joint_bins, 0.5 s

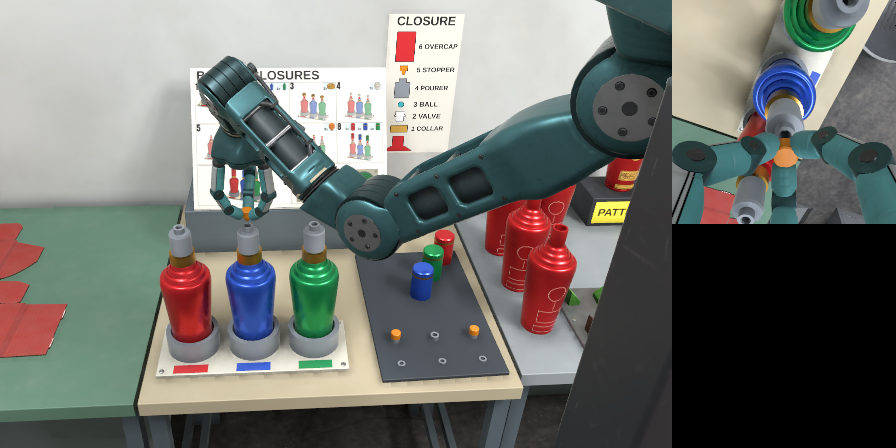R joints -48 43 83 -36 -102 -132, 473 349 297, 0 0 -100, -97 25 0, 10, tips 0 -12 151, 12 7 152, -12 7 152. Torso joints 755. Base. Camera -422 391 839, 82 -18 -54, -19 -98 2

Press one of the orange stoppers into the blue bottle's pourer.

127 121 119 129 142 138 67 128 128 128 128 128 128 128 128 128 128 128 128 128
